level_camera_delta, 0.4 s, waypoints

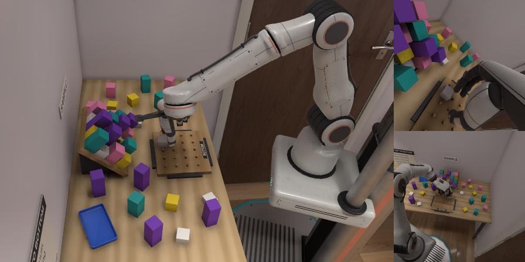R 4 802 882, 12 99 6, -22 -3 98, 46, tips 21 33 176, 34 100 178, 9 100 178, -14 57 91, -31 58 81. Base. Camera 892, 8 66 75, 99 -12 0

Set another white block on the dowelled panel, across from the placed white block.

R586485381494475520500t500500500i500500500m500499500r500500503l500499502 B500500500
